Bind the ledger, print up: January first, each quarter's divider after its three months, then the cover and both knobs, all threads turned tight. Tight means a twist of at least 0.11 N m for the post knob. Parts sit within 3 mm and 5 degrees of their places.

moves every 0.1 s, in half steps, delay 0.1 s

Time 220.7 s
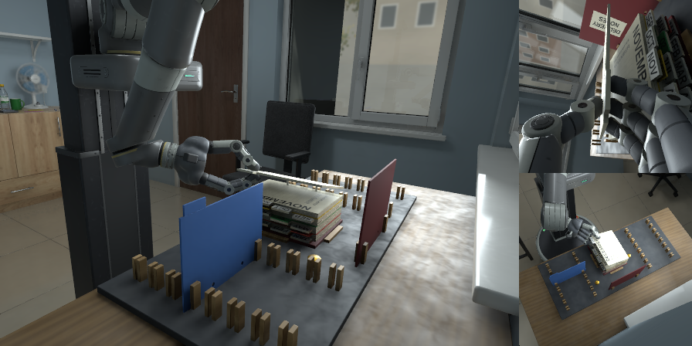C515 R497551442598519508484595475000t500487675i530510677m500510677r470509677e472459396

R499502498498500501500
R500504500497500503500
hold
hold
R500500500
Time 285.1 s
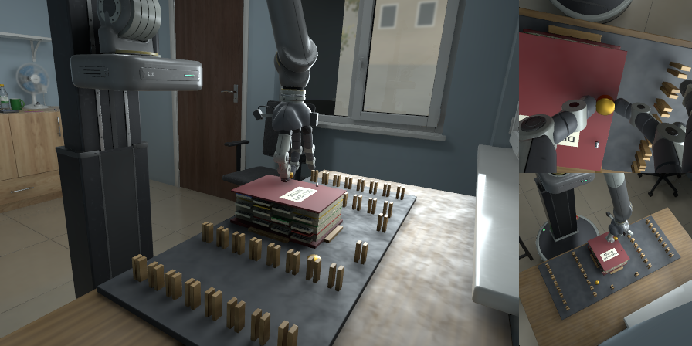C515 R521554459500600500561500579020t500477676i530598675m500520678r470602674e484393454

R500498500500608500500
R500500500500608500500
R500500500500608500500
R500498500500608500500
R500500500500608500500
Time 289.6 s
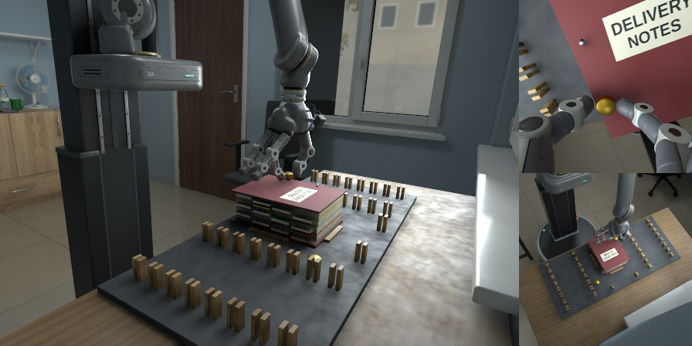C515 R521554459500600499432500426028t500473676i530623658m500524678r470622659e490396488

R499500498501386502500
R499500498502388499500
R500500500502388499500
R500500500500386500500
R500500500500386500500
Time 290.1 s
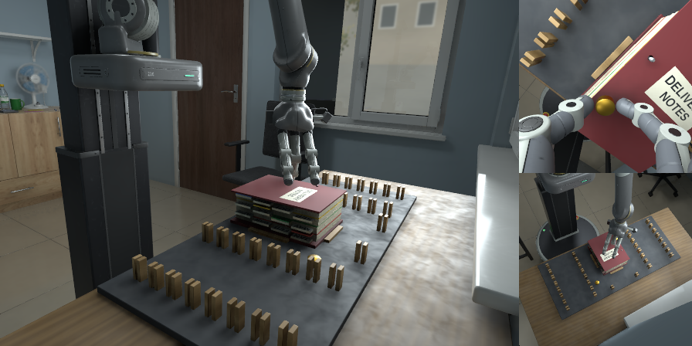C515 R521554459500600500536500407028t500473676i530624657m500524678r470625657e488393475

R502500499500388500500
R500500500501386502500
R500498500501386502500
R500498500500388500500
R500500500500388500500
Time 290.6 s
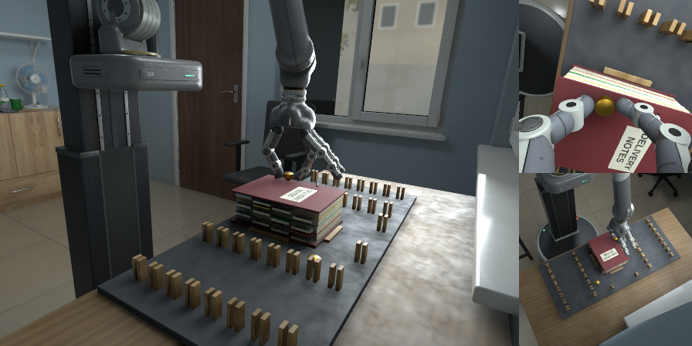C515 R522554459500600500600500491028t500473676i530624657m500524678r470625657e486393464

R500500500500386500500
R499500498500386500500
R499500498500388500500
R500500500500388500500
R500500500500386500500
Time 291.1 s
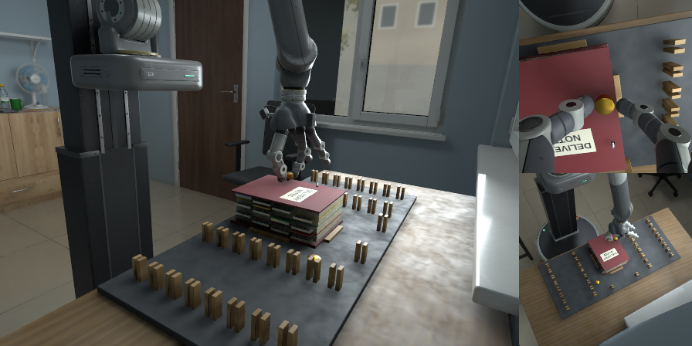C515 R522554459500600500553500585028t500473676i530624657m500524678r470625657e484393453

R498500501500386500500
R498500501500386500500
R499500498500386500500
R499500498500388500500
R500500500500392500500
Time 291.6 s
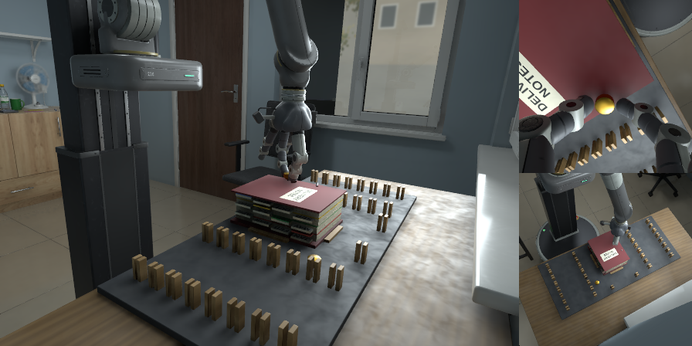C515 R521554459500600500457500590028t500473676i530624657m500524678r470625657e482395444

R500502500500394500500
R500500500500396500500
R500500500500398500500
R497500500500396500500e484528440
R500500500500404500500e476542418
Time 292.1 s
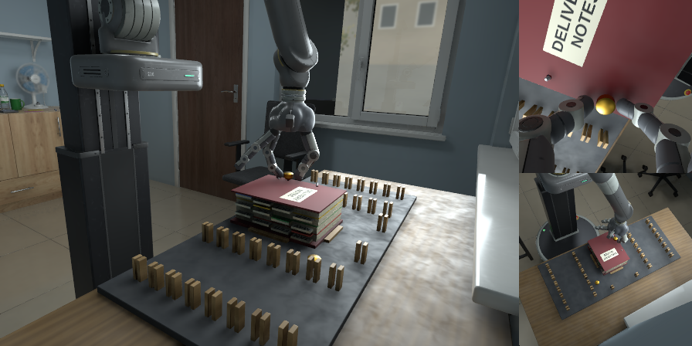C515 R521554459500600500400500510028t500473676i530624657m500524678r470625657e480399434

R500500497500424500500e481534443
R502500499500448500500
R501500502500474500500
R500500500
hold
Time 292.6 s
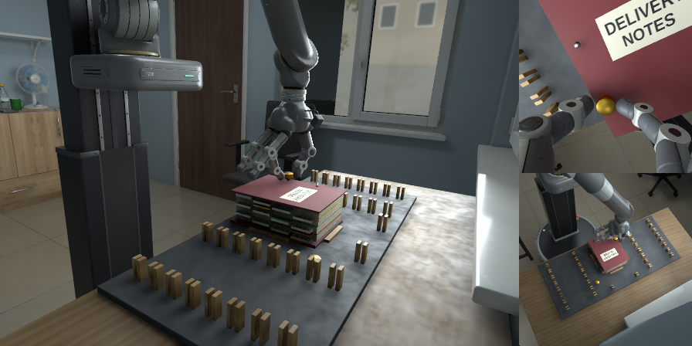C515 R521554459500600500414500449028t500473676i530624657m500524678r470625657e476405422

hold
R498500501500504500500t500507500m500494500
R497500500
R499500498500504500500m500494500
R499500498500504500500t500503499m500497499
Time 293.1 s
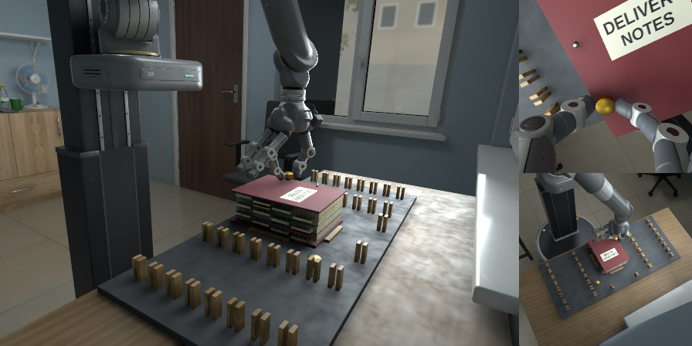C515 R521554459500600500413500451022t500476677i530624657m500521679r470625657e476405422

R499500498500506500500t500505498i500497503m500493497r500497503
R499500498500512500500t500508496i500493506m500488495r500493506
R499500498500534500500t500509496i500493506m500488495r500493506
R500498500500558500500i500492506r500492506
R498498501500580500500i500492506r500492506e515472550
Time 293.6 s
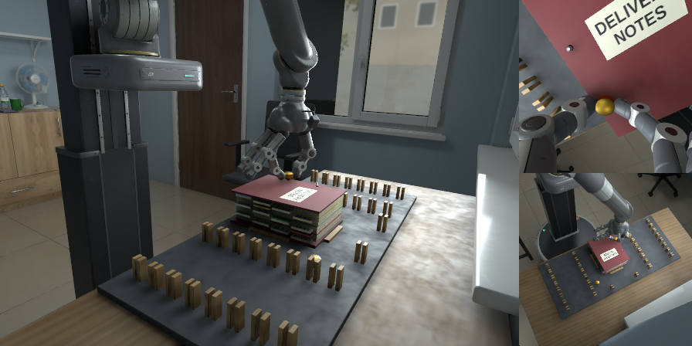C515 R521554459500600500405500469019t500477676i530618662m500519678r470619662e476404423

R498498501500594500500i500492506r500492506e521464566
R500498500500600500500i500492505r500492505
R500498500500602500500i500492505r500492505
R500498500500602500500i500492505r500492505
R500498500500604500500i500492505r500492505
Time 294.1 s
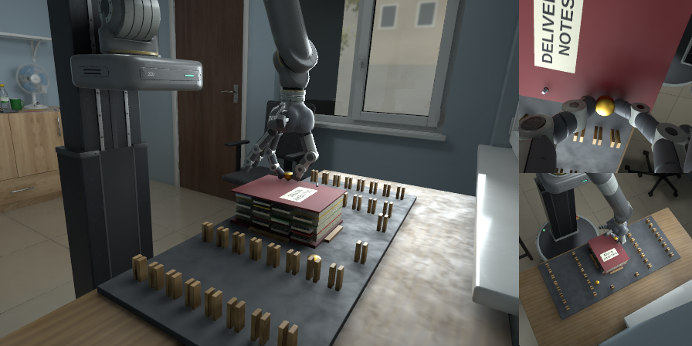C515 R521554459500600500413500549019t500477676i530607670m500519678r470608670e480399434

R500498500500606500500i500493504r500492504
R500498500500608500500
R500498500500608500500
R500498500500608500500i500498501r500496502
R500498500500608500500
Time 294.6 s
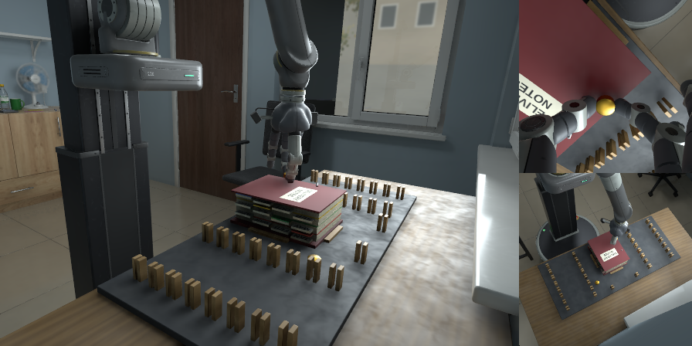C515 R521554459500600500507500600019t500477676i530599675m500520678r470597675e483395446

R500498500500608500500
R500498500500608500500
R500498500500608500500
R500498500500608500500
R500498500500608500500
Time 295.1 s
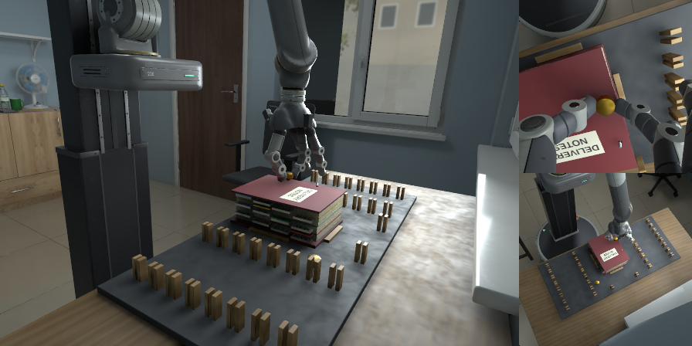C515 R521554459500600500590500543019t500477676i530598675m500520678r470594677e485393457

R500498500500608500500
R499498498500608500500
R499498498500608500500
R500498500500608500500
R499498498500608500500
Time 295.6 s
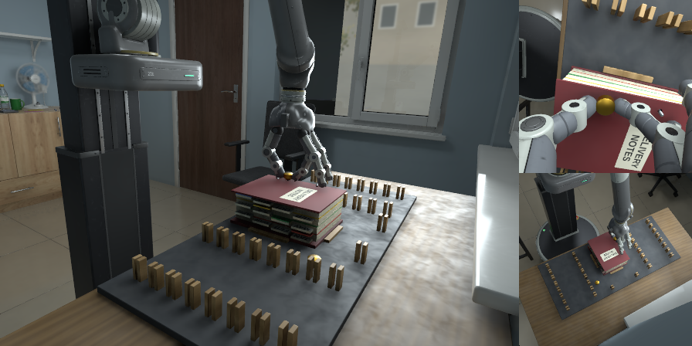C515 R521554459500600500588500452019t500477676i530598675m500520678r470594677e487393464

R499498498500608500500
R500498500500608500500
R500500500500608500500
R499500498500608500500
R499498498499608498500
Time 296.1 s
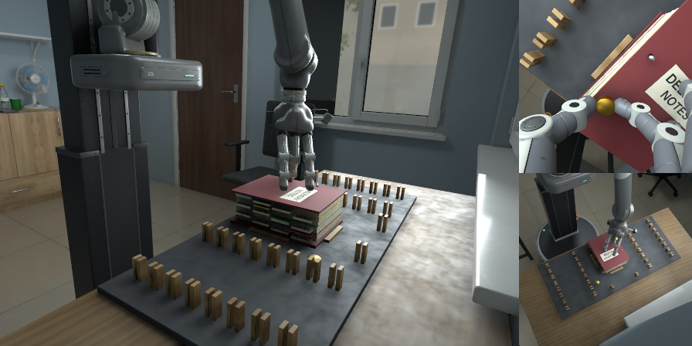C515 R521555459500600500491500400019t500477676i530598675m500520678r470594677e489394476

R497498500499606498500
R497500500500606500500
R500500500500608500500
R498498501498608501500
R498498501498608501500
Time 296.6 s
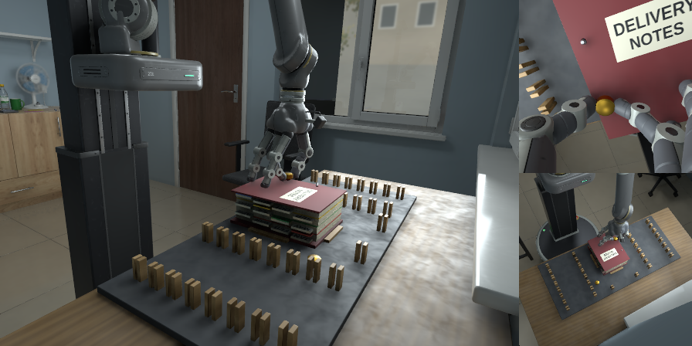C515 R521555459500600500414500449019t500477676i530598675m500520678r470594677e490396486

R500500500500608500500
R499500498500608500500
R499498498500608500500
R498500501500608500500
R498500501500608500500
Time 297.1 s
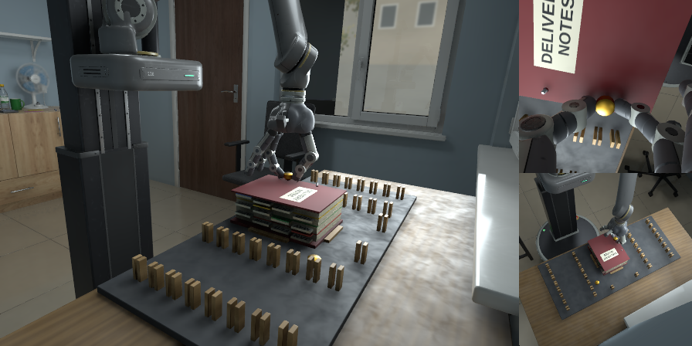C515 R521555459500600500413500549019t500477676i530598676m500520678r470594677e492402502

R500498500500596500500
R500500500498576501500e500540562
R500500500498548501500e499542558
R500498500500518500500
hold
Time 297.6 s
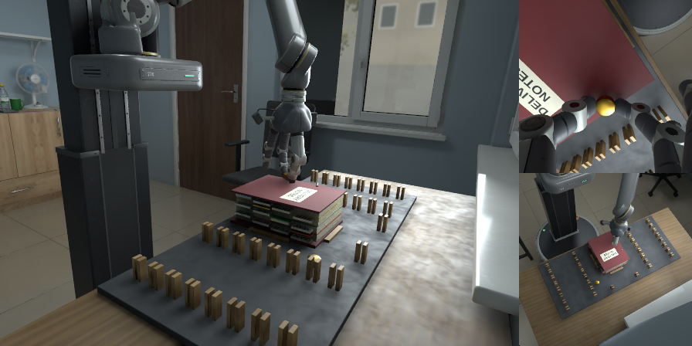C515 R521555459500600500476500597019t500477676i530598676m500520678r470594677e492412518

hold
hold
hold
R500498500500498500500t500506498m500492497
R500498500500496500500t500502499m500498499
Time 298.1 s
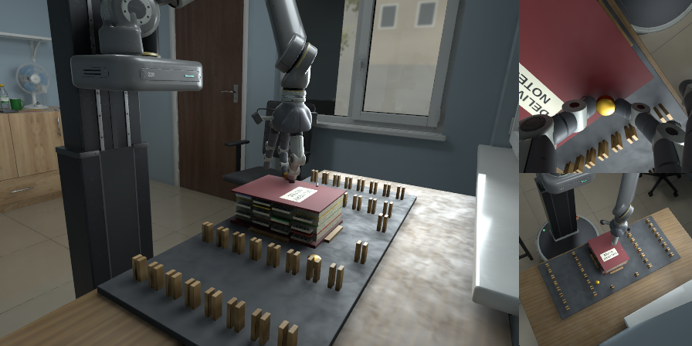C515 R521555459500600500476500597019t500477676i530598676m500520678r470594677e492412518

R501498502500492500500t500499500m500501500
R500498500500484500500t500498500m500502500
R500498500500462500500t500497500m500503500
R500500500500438500500
R500500500500420500500
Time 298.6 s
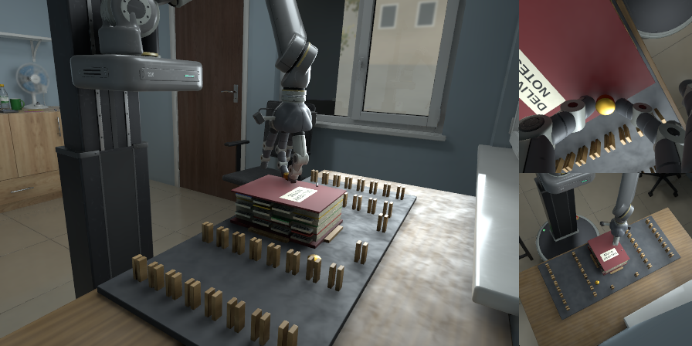C515 R521554459500600500454500589025t500475676i530598676m500523678r470594677e492409514

R499500498500410500500i500510494r500511494
R499500498500406500500i500516490m500501500r500517491
R499500498500406500500i500516490r500517490
R500498500500406500500i500516489r500516489
R500498500500406500500i500512490r500514489
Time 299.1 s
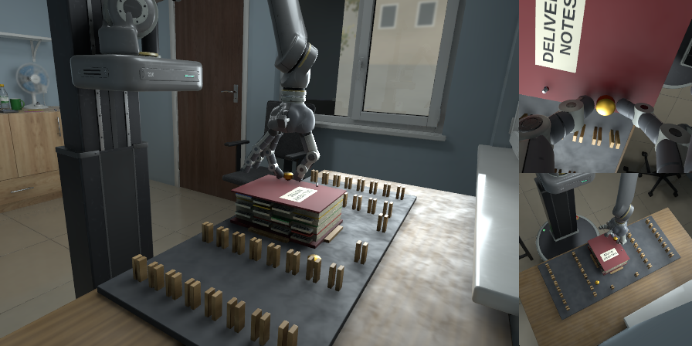C515 R521555459500600500402500521028t500474676i530613666m500524678r470611668e492401502

R500500500502408499500i500509493r500511491
R500500500502408499500r500507494
R499500498500408500500i500503498r500504497
R498498501500408500500
R500498500500420500500
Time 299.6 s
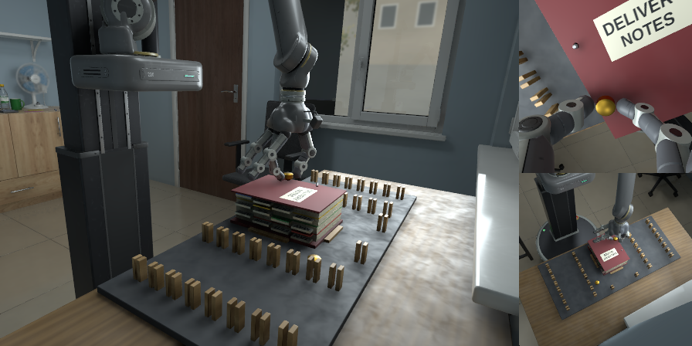C515 R521555459500600500423500436028t500474676i530624657m500525678r470625657e490396489

R500500500500438500500
R500500500501464502500
hold
R500500500500500500500
hold
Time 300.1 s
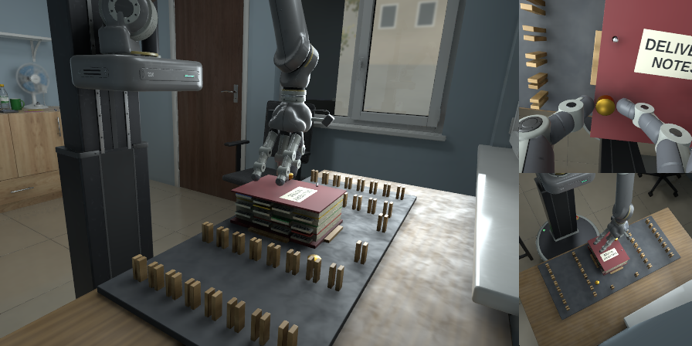C515 R521554459500600500454500411028t500474676i530624657m500525678r470625657e490395485

hold
R500500500500502500500t500504500m500496500
R497500500500504500500t500505500m500495500
R497500500500504500500t500505500m500495500
R499498498500504500500t500499500m500495500
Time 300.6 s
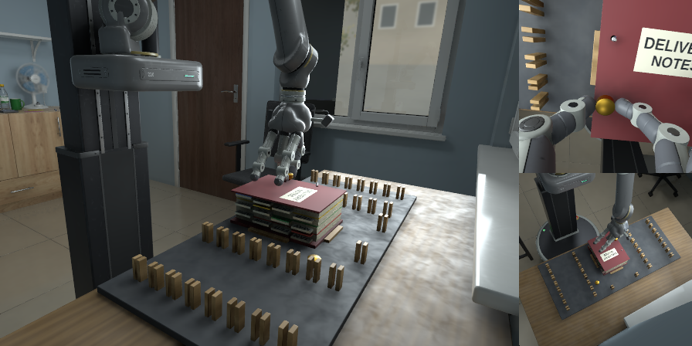C515 R521554459500600500451500413022t500476676i530624657m500521678r470625657e490395485

R500498500500506500500t500506498m500492497r500499501
R500500500500510500500t500516494i500497503m500477490r500495504
R500500500500522500500t500526489i500493506m500464481r500493506
R500500500500536500500t500527487i500492507m500462479r500493506
R500498500500552500500t500527488i500492506m500461479r500492506
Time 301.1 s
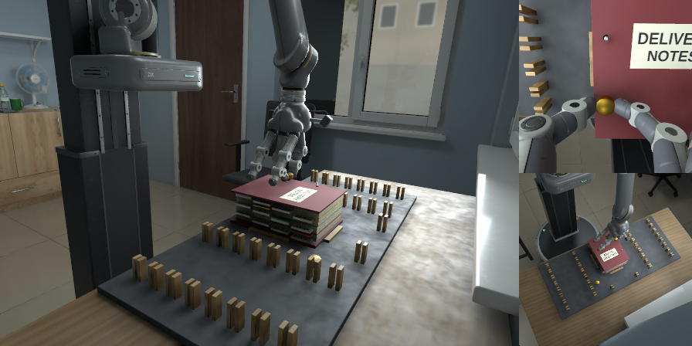C515 R521555459500600500437500423018t500478675i530619662m500519678r470619662e490396487

R499498498500564500500i500492506r500492506
R499498498500566500500i500492506r500492506
R498496501500566500500i500492505r500492505
R498498501498568501500i500493504r500492505
R500498500498568501500
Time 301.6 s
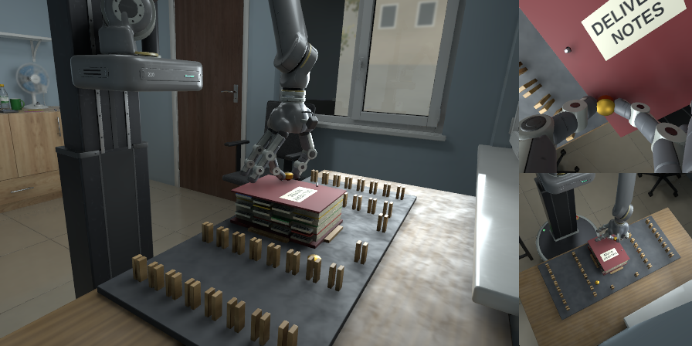C515 R521555459500600500405500469017t500478675i530608670m500519678r470608670e491398494

R500496500500566500500i500495503r500493504
R498498501500564500500i500493503
R498498501500556500500
R500498503500546500500i500496502r500497501
R499498506500536500500i500495502r500497501
